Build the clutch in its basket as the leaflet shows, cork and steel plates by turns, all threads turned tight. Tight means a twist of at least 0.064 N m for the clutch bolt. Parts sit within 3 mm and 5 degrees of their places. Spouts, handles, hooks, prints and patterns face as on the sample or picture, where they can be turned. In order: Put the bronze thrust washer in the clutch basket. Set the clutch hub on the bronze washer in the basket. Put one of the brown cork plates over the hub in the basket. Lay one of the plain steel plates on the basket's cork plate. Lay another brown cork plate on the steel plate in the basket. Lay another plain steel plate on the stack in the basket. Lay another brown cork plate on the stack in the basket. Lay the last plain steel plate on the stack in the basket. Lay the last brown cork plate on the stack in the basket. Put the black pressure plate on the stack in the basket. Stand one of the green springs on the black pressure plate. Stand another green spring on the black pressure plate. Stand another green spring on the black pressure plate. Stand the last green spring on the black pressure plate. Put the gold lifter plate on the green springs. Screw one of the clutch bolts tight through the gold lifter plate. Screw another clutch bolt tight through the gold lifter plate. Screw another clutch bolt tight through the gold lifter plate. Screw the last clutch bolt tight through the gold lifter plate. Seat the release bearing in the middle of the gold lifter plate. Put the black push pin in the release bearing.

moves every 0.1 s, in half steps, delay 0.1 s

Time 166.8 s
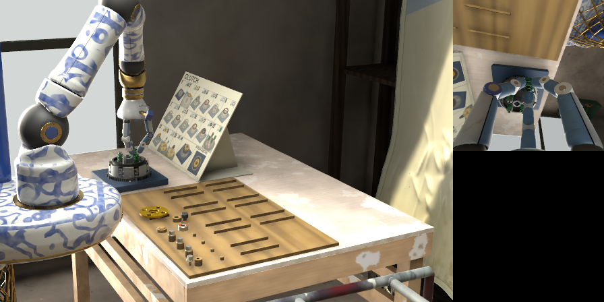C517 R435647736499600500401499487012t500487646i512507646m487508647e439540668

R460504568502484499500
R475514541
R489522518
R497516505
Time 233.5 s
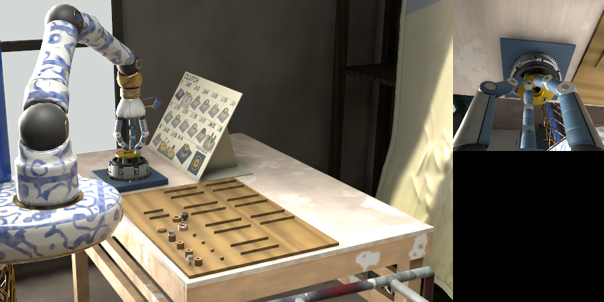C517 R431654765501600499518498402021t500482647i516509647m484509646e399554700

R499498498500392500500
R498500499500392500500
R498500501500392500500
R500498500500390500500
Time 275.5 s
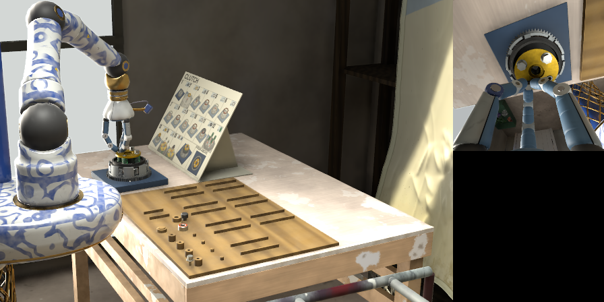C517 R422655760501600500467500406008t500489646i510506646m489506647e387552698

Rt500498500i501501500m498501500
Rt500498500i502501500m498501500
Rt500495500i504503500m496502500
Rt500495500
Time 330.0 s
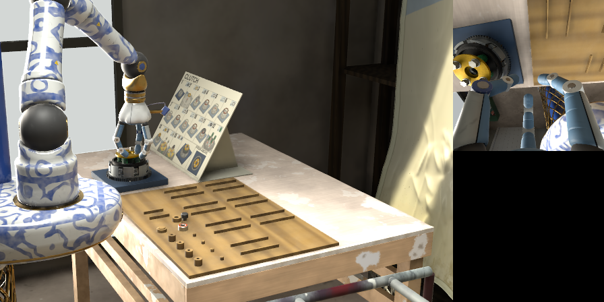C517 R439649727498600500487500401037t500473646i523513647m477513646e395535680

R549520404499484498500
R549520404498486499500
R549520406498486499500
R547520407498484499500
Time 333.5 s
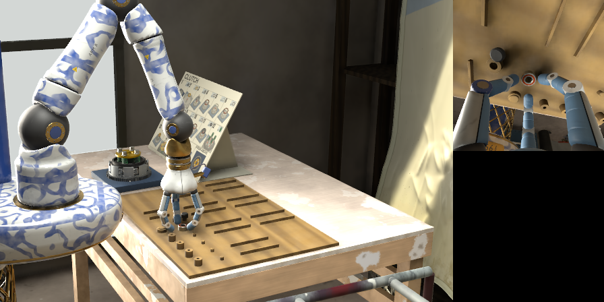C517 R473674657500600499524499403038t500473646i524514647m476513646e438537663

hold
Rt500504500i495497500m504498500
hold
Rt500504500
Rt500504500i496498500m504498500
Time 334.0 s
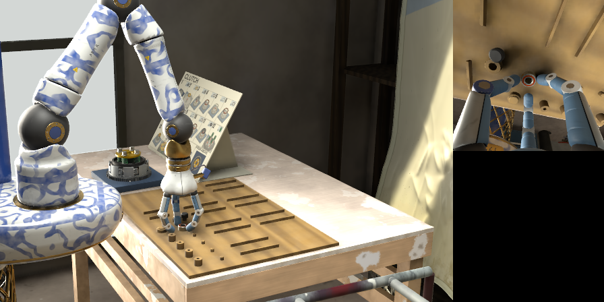C517 R473675657500600499524499403032t500476646i521512647m479512646e439537663

Rt500501500i498499499m501500500
Rt500503499i495497498m503498499
hold
Rt500504499i495495498m504498499
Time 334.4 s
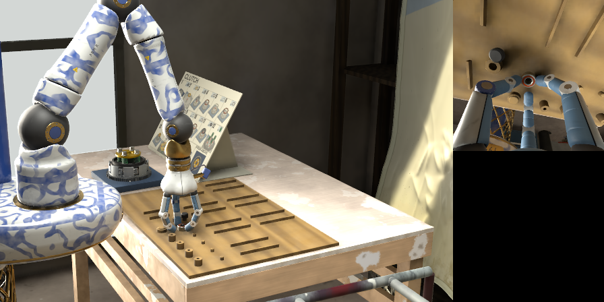C517 R473675657500600499524499403028t500478647i518512647m481511646e439537663

hold
Ri497495498m502499499
hold
R500494500
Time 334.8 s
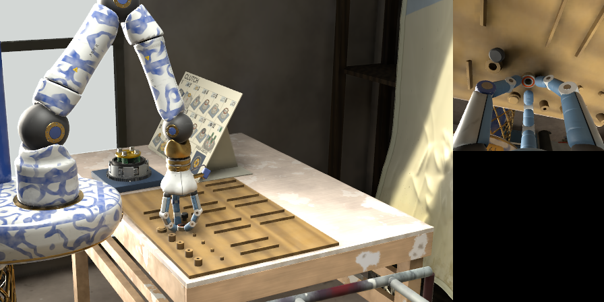C517 R473675657500600499524499403024t500478647i517511646m485509645e439537663

R500482500
R497468505
R492460515500498500500
R486462529500492500500
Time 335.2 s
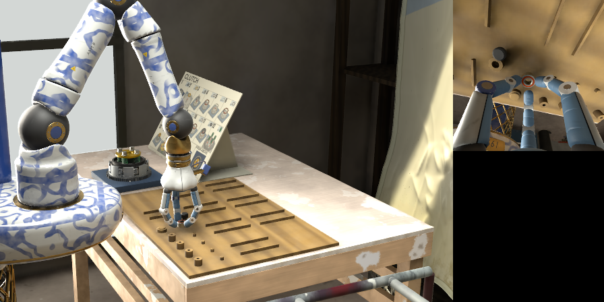C517 R473671658500600499524499403024t500478647i517511646m485509645e435535663

R481472541500482500500e456486513
R474478558500474500500t500504498i498495499
R465476577500468500500
R459472592500464500500
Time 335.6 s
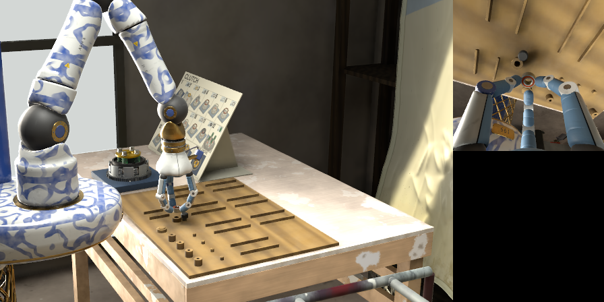C517 R469664667501600499536499407024t500478647i517511646m485509645e425532665

R458472596500462500500
R458472596500462500500
R456470597501464502500
R456470597501464502500
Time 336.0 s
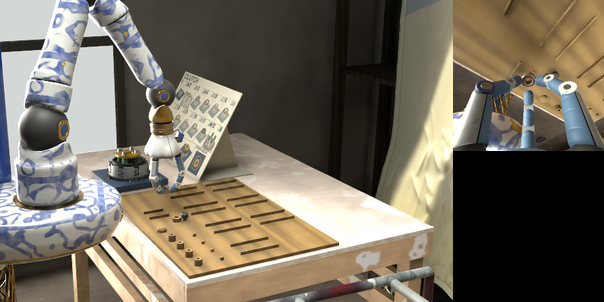C517 R460659687501600499560498420024t500478646i518511647m485509645e415530668

R456470597500462500500
R458472596500462500500
R456472597501464502500
R459472592501464502500
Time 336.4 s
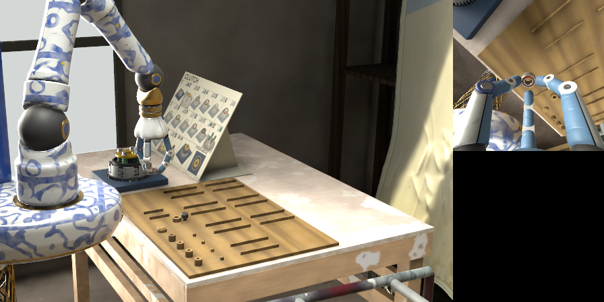C517 R451652707501600499579498439024t500478646i518511647m485509645e408530671

R463476584502462501500
R465480579502466499500
R468484574500470500500
R465488577500472500500
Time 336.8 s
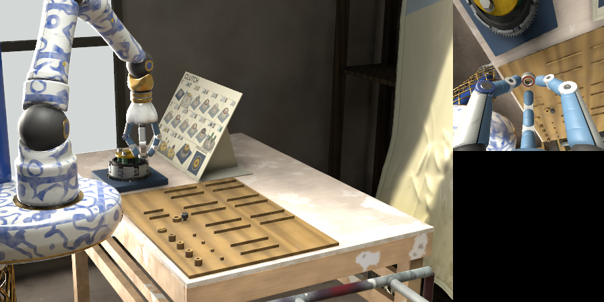C517 R443647726501600499593498462024t500478646i518511647m485509645e405532675

R461492587502470501500
R459494592502470501500e487532546
R463498586500470500500
R469508570502472499500
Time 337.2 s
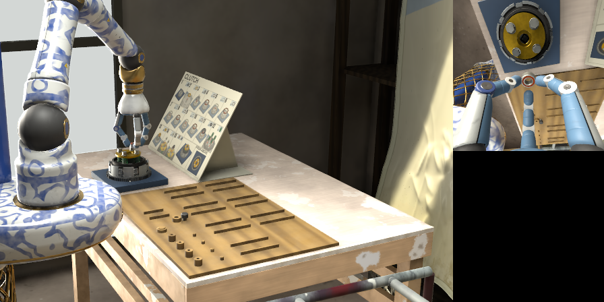C517 R435645744501600499599499483024t500478646i518511647m485509645e403538684

R479520548502480501500
R490526528502490501500
R496528514
R497520505
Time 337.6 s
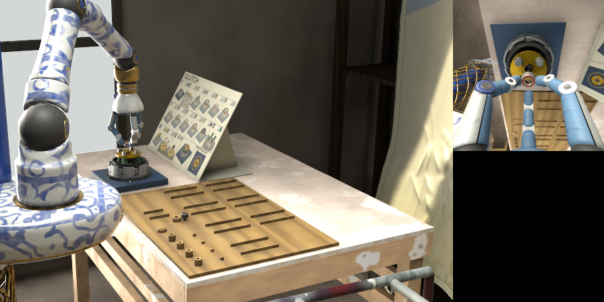C517 R430649756501600499600499498024t500478646i518511647m485509645e402544691

R500510500
hold
hold
hold
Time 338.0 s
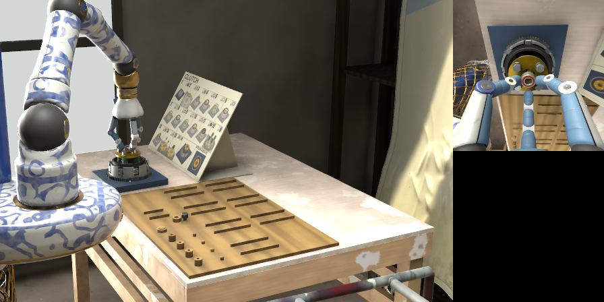C517 R429652756501600500600499498024t500478646i518511647m485509645e402545692

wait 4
R501500498499500498500
R501504496
R499508498
R500510500
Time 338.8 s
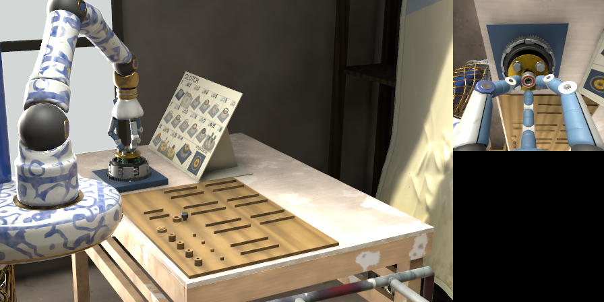C517 R430653756502600500600498498024t500478646i518511647m485509645e402545692

R500510500
hold
R499502498
Rt500502499i499497499
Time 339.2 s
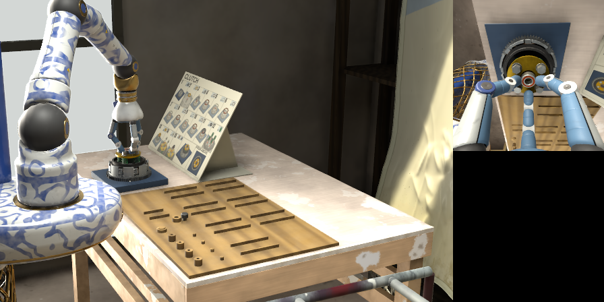C517 R430654756502600500600498498024t500478646i518511647m485509645e402546693

R500500500t500500501i499500500
Rt500499500i501501500m499501500
Rt500498500i502501500m498501500
Rt500498499m497502500
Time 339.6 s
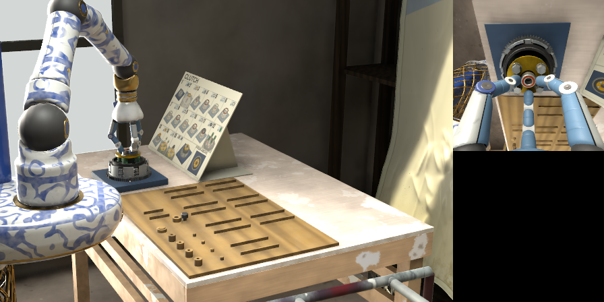C517 R430655756502600500600498498026t500477647i518512647m485509645e402546693

Rt500498500i502500500
Rt500499500i503501500m498501501
Rm497501501
Rm497502501
Ri500500499m497502501
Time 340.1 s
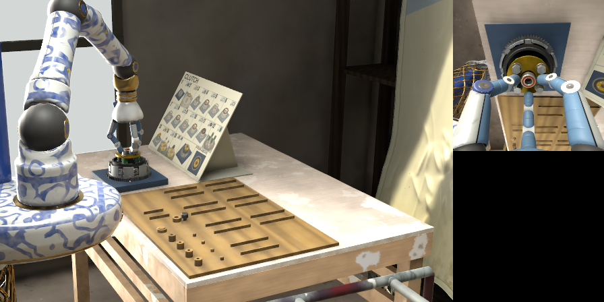C517 R429655756502600500600498498032t500475646i522513647m481511645e402546693

hold
hold
R502492499m499500501
R500486500
R499484502
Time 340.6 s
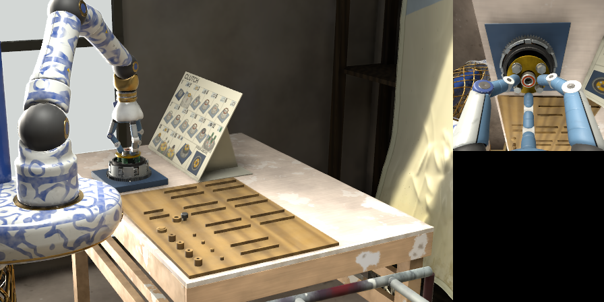C517 R430654756502600500600498498033t500475646i522513646m479512646e402546693

R497486505501500502500t500502500i499499500m502499500
R496492507t500505500i497498500m505497500
R496496507501500502500
Rt500505500i497498500m505497500
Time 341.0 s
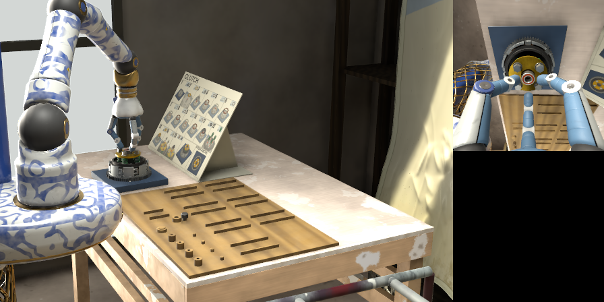C517 R429651757501600500600499498031t500477646i521512646m480512647e402545692

Rt500505500i497498500m505497499
Rt500505500i497498500m505497499
Rt500505500i497498500m505497500
Rt500505500i496498500
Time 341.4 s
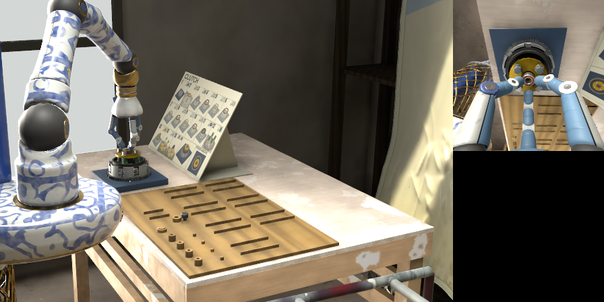C517 R429651757500600500600500498019t500483646i517510646m486508646e402546693

Rt500505500i496498500m504498500
Rt500505500i496498500m504497500
Rt500505500i496498500m505497500
Rt500505500i496498500
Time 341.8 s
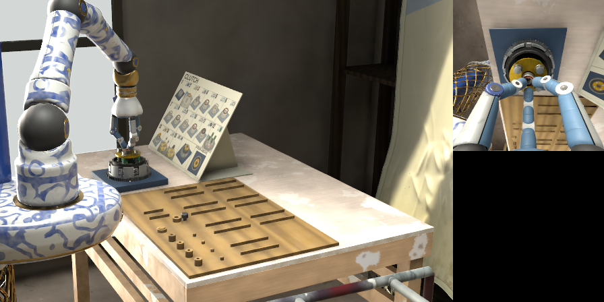C517 R429651757500600500600500498008t500489647i513508646m490505647e402546693

R498500499t500505500i496497500m505498500
Ri496497500
Ri496497500m504497499
Ri495497500
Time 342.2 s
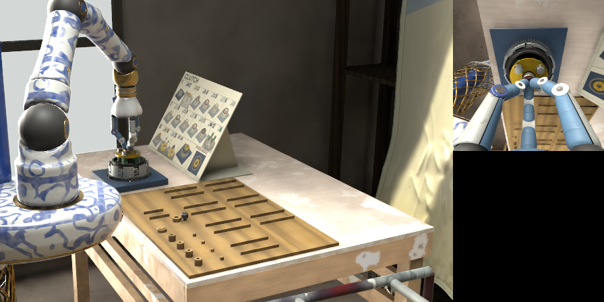C517 R428651757500600500600500498001t500494647i509505647m493505648e402545692

Ri498499499
R500502500t500506497i495497497m508495496
R500506500m507495496
R500506500i495497497m507495496
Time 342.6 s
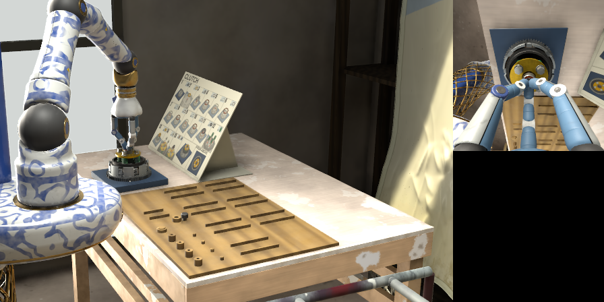C517 R428652757500600500600500498000t500494648i508504647m494504648e402546693

R501506502
R499506502
R499504502t500505497m506496496
R499502502t500515491i482490488m519489486
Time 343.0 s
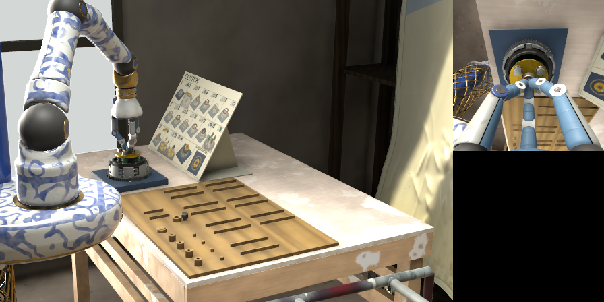C517 R428652758500600500600500498000t500494647i508504647m494504648e402546693

R499502504t500526482i471483475m531481472
R499504502t500531477i466480466m536478463
R498508501
R498514501i467481468m535478464
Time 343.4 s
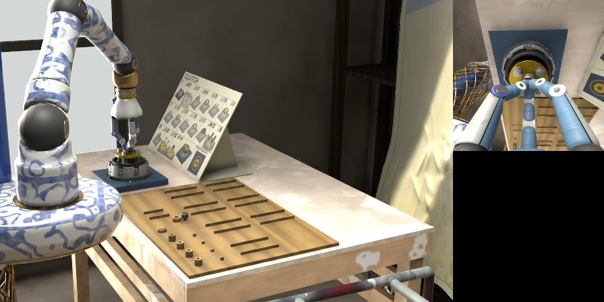C517 R428653758501600500600499498000t500496646i506503646m496504647e402547693

R500518500
R500522500
R500528500
R500534500
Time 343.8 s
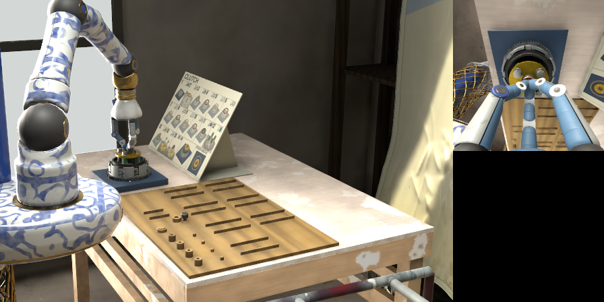C517 R428653758501600501600499498000t500496646i506504646m496505646e402547694

R500538500
R500540500
hold
Rt500528479m534477466
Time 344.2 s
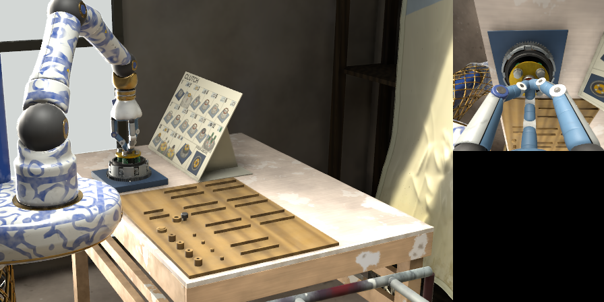C517 R428654758501600501600499498000t500497645i506504646m497505646e402547694

hold
hold
R500530500
R500522500
R500510500
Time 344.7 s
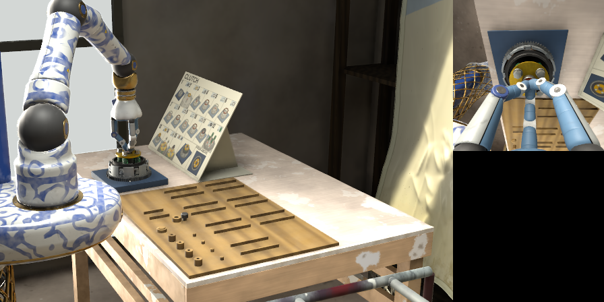C517 R428654758501600501600499498000t500497645i507504646m497505646e402547694

R500498500
R501482498
R505466490t500528479i467481468m533477466
R519470467500508500500t500518486i476486479m524483477
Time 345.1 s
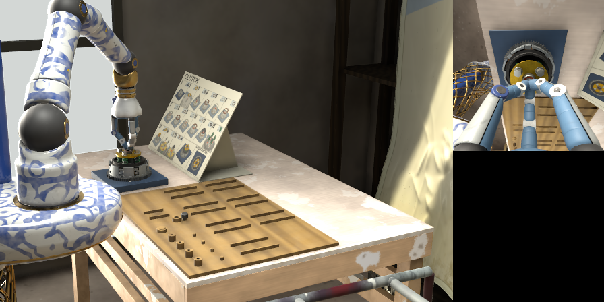C517 R428651758500600500600500498000t500496646i506504646m497505647e402546693

R534486440500516500500t500497496i497498494m502496493
R547496419500522500500t500484500i512507500m485506499
R552500409498524501500t500482501i514509502m483508501
R555506404498524501500
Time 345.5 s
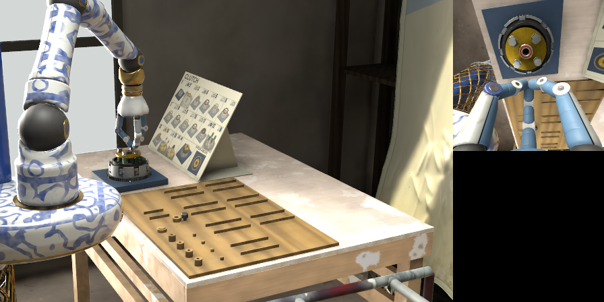C517 R436648744501600500599500486008t500487645i511505644m491506644e404539686

R555510404498524501500m492504502
R553516405498526501500
R553520405498528499500i501501500
R555524406499528498500e517490480
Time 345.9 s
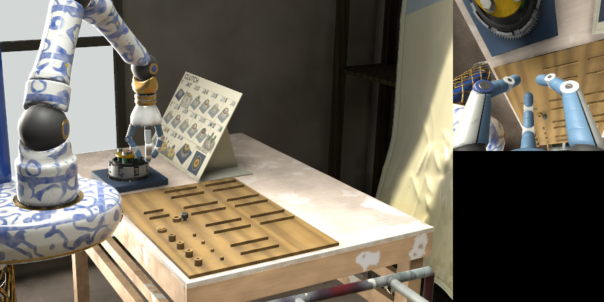C517 R447651724500600500595500468031t500476646i520512647m479512647e408534677

R555524406499526498500
R554524407498526501500
R554526407498526501500
R555526406499524498500
